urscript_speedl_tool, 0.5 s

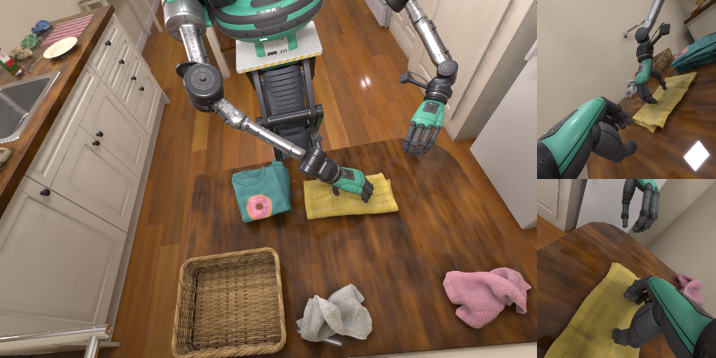R 103 740 416, -1 100 -1, 100 1 -2, 60, tips 15 9 124, 21 84 125, 4 84 125, -12 85 122, -27 87 109. L 288 675 510, -26 88 -39, 48 47 74, 28, tips 15 -25 124, 21 -68 125, 4 -68 126, -13 -69 121, -28 -71 110. Base. Camera 1556, -17 82 55, 98 20 0

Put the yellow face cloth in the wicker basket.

speedl(in_tool([0.000, -0.002, 0.019, 0.00, 0.00, 0.00]), a=5) # right
rq_move(95) # right
set_thumb([0.000, 0.000, 0.000]) # right
set_index([0.000, 0.000, 0.000]) # right
set_middle([0.000, 0.000, 0.000]) # right
set_ring([0.000, 0.000, 0.000]) # right
set_little([0.000, 0.000, 0.000]) # right
speedl(in_tool([0.000, 0.000, 0.000, 0.00, 0.00, 0.00]), a=5) # left
rq_move(181) # left
set_thumb([0.000, 0.000, 0.000]) # left
set_index([0.000, 0.000, 0.000]) # left
set_middle([0.000, 0.000, 0.000]) # left
set_ring([0.000, 0.000, 0.000]) # left
set_little([0.000, 0.000, 0.000]) # left
set_base([0.000, 0.000, 0.000])
